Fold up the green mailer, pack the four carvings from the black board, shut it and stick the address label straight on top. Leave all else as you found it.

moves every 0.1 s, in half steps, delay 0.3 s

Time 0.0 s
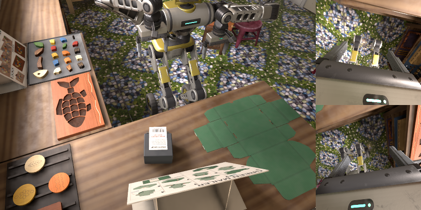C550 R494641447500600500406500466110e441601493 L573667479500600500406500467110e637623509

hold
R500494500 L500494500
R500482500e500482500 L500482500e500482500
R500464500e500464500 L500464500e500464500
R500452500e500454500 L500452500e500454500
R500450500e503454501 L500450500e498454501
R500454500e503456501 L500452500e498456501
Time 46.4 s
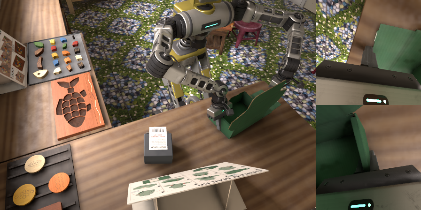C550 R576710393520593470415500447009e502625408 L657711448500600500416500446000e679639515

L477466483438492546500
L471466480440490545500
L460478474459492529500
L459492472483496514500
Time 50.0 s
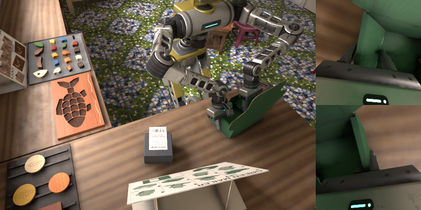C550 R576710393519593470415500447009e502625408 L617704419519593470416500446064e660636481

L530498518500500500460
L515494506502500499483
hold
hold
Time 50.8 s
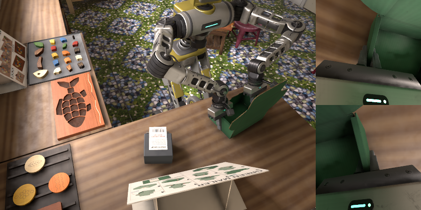C550 R577710393520593470415501447009e502625408 L623703423519593470416500446009e665635486

L497550499
L497558499503500501506
L496564500
L496558500
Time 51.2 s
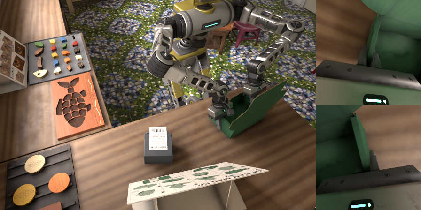C550 R577710393519593470415501447009e503625408 L623704423520593469416500446009e664636486

L496542500503498501500
L497540499
L497532499
L497522499
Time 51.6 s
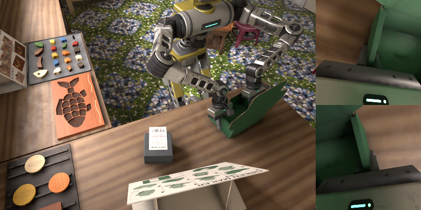C550 R577710393519593470415501447009e502625408 L623710423519593470416500446010e664639485

hold
L497520499
hold
hold
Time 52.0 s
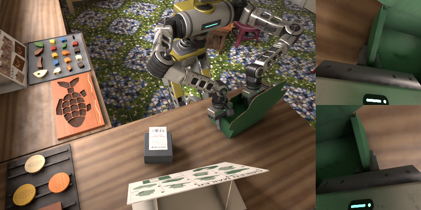C550 R577710393519593470415501447009e502625408 L623710423519593470416500446009e664639485

R493514499 L497512499
R490506499 L495506498
R481506495501498502500 L483504498500498500500
R469506490500496500500 L469504494500494500500
R453506485500494500500 L452504492500492500500
R443506479500492500500 L438504491500490500500
R437506478500492500500e431514515 L432504492500490500500
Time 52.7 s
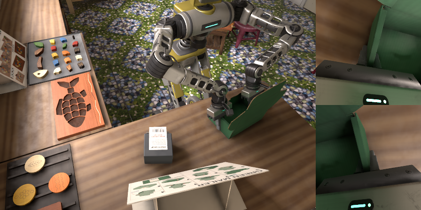C550 R575710393519593470415500447009e501625408 L621710423519593470416500446009e663639485

R436506476500492500500 L431504490500490500500
R435506477500492500500 L429504491499490498500
R436506476500492500500 L429504491499490498500
R437506478500492500500e443516525 L431504490499492498500
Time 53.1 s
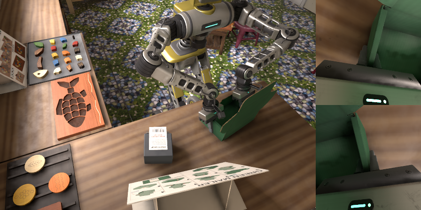C550 R565710389521593471418500442009e489626410 L609710421521594471419500441009e655641477

R440506478500492500500e442518527 L433504491499492498500
R449506482500494500500 L445504492497492499500
R461506487 L460504494
R477506492 L480504497
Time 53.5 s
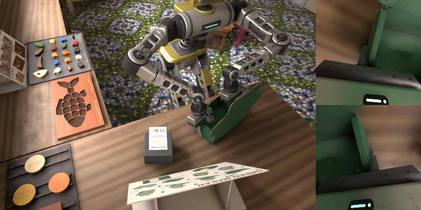C550 R552710384523593473423500437009e476628415 L594710419523594473423500436009e642642469

R489506497500500500500 L493504499499498498500
hold
hold
R500500500500500500500 L500500500500500500500
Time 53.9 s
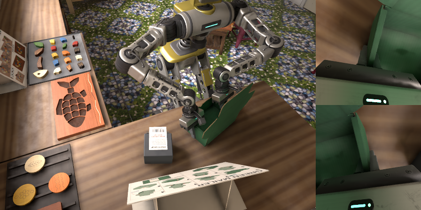C550 R544710381524593473425500434009e469629419 L585710418523594473425500434009e635643465

hold
hold
hold
R500502500500500500521 L500500500500500500521
hold
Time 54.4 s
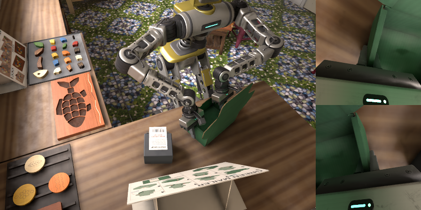C550 R544710381524593473425500434009e469629419 L585710418523594474425500433009e635644465

hold
hold
R498500501 L499500498
R497476499 L499468498
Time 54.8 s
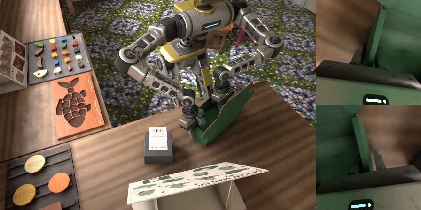C550 R544709381524593473425500434030e469629419 L585709418523594473425500433030e635643465

R495444498 L500426500
R496420497 L501402502
R500416500 L502398504
R499422507501502502500 L513402516503504501500
R499428519504506503500e491476509 L528408535506508503500
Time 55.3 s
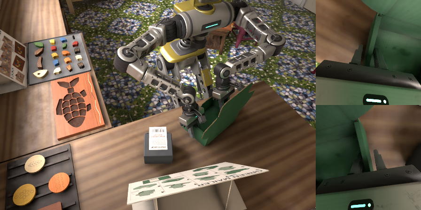C550 R544701381524593473425500434030e466627421 L585699418523594473425500433030e636636465

R496438543507510505500e493476508 L545416553510512506500
R496452566512512509500e498478505 L554422564514516508500
R493462582515516510500e500480504 L557424569515518510500e573462558
R491468592516518512500 L559424573515516510500e568454565
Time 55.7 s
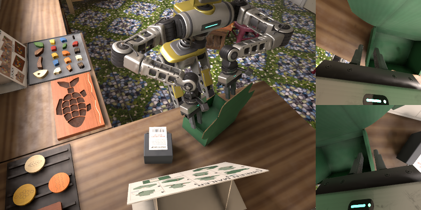C550 R543686383523594474424500435030e464624423 L588680422521594475423500436030e641628468

R491468596516520512500 L559422573514516508500e562454571
R492468593517520511500 L558426571514518508500e553452576
R494480563513512507500 L540450547510512506500e534466554
R498494526505504504500 L515480519506504503500e512486521
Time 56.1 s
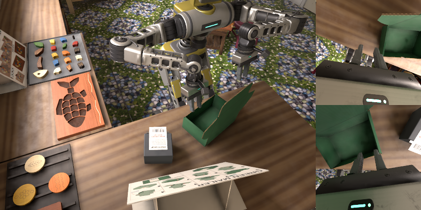C550 R542677400514597481417501444030e464619424 L600663436512598481416500446030e657619480

R500502504
hold
hold
hold
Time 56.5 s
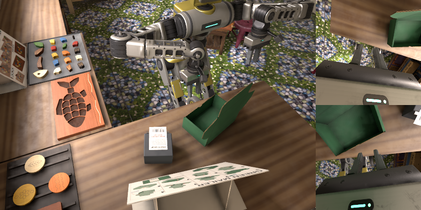C550 R541672413507599488412500452030e465616424 L608652447506599487411500454030e665612491

hold
R500498500
L501500502
R500500500
hold
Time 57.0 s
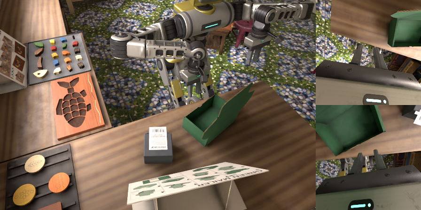C550 R541672413506599488412500452030e465616424 L608652446506599488412500453030e665612491

hold
B500500499
B500500495
B500500489
B500500482
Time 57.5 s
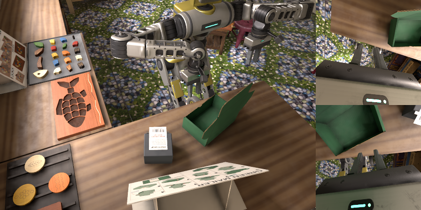C550 R541672413506599488412500452030e465616424 L608652447506599488412500453030e665612491

B500500476
R498500501 L497500499 B500500469
B500500463
B500500457
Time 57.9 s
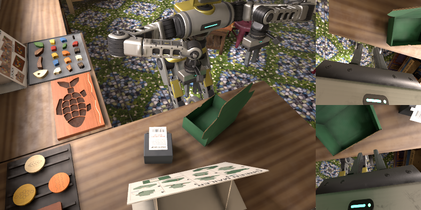C550 R536672414506599488410500456030e462616427 L605652444506599488410500457030e664612487

B500500452
R500500500500502500500 B500500446
B500500441
B500500437
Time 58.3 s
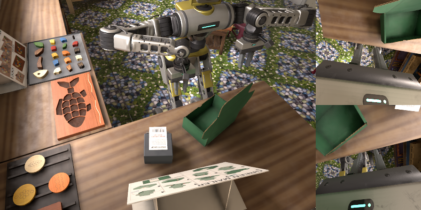C550 R524672417504599487406500467030e453616437 L596652439504599487405500468030e659612475

B500500433
B500500429
R498500501 B500500425
B500500422
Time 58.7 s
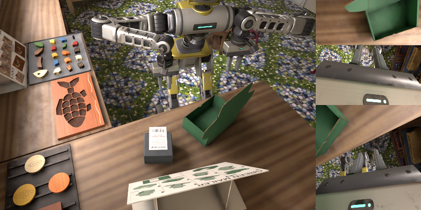C550 R506672423502599486401500485030e440616456 L581652432502599487401500485030e650612457

B500500420
L497500499 B500500418
B500500417
L500500500 B500500416
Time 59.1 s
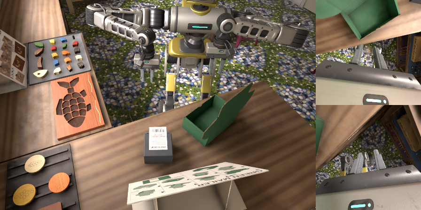C550 R485672437499599486400500509030e429616483 L560652428499599487400500509030e634612437

B500500416
B500500416
B500500416
B500500417
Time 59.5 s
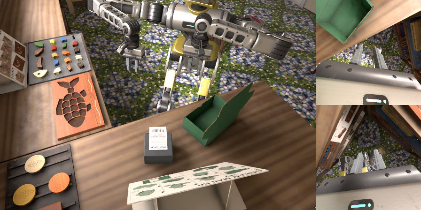C550 R467672456495599487406500533030e424616515 L537652429496599487406500533030e611612419

B500500419
B500500422
B500500425
B500500428
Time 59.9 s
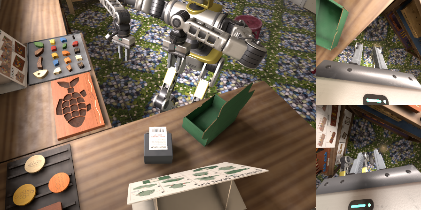C550 R454672480492599489417500556030e427616548 L515652436492599489417500556030e583612408

B500500431
B500500435
B500500440
B500500445
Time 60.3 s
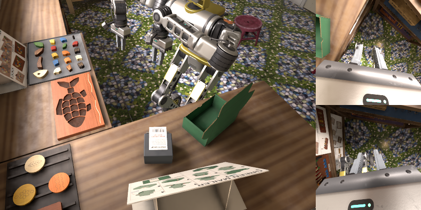C550 R447672503490599491432500573030e437616576 L497652446490599491432500573030e557612403

B500500450
R499500498 B500500456
L502500499 B500500461
B500500467
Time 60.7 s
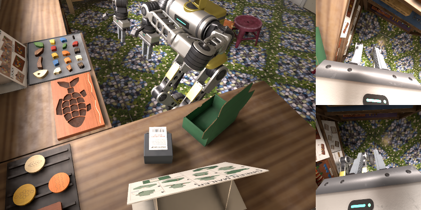C550 R446672522488599493446500584030e450616596 L485652457489599493446500584030e536612404

B500500474
B500500481
B500500487
R501500497 B500500493
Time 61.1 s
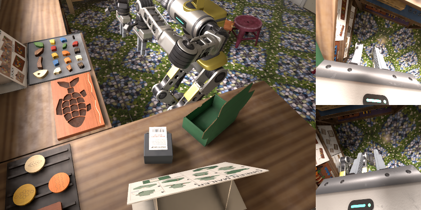C550 R447672534488599494456500590030e460616608 L479652465488599494456500590030e522612407

hold
hold
hold
hold
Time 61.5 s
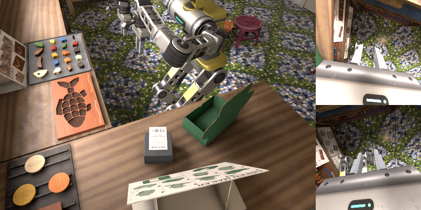C550 R448672537487599494459500591030e463616612 L477652468488599494459500591030e517612409

B503500500
B512500499
B525500498
B537500498
B547500497
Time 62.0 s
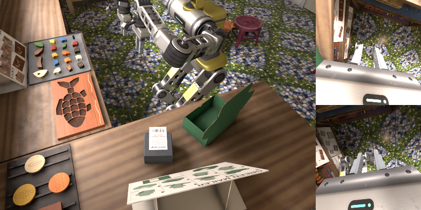C550 R447672537487599494459500591030e463616611 L476652467487599494459500591030e517612408

B555500497
B561500496
B564500496
B564499496
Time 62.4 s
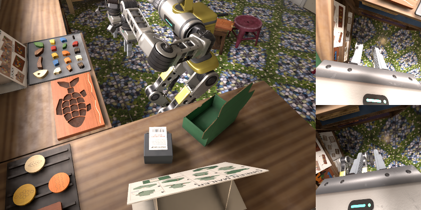C550 R429672529487599495460500591030e445616604 L457652460487599494460500592030e497612400

B562499496
B558500496
B552500497
B543500498
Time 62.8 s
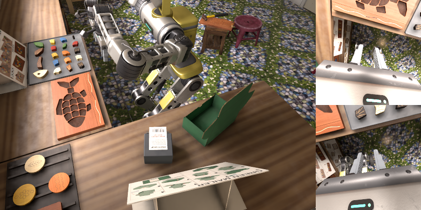C550 R406672520487599495461500592030e426616596 L434652451487599495461500592030e477612392

B533500498
B521500499
B509500500
B501500502
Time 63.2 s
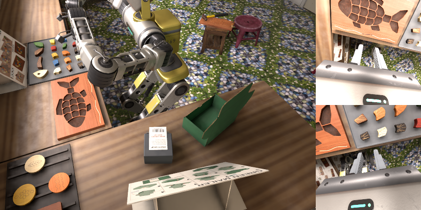C550 R387672513488599495461500592030e406616588 L414652443488599495461500592030e454612383

B499500507
B500500513
B500500519
B500500524
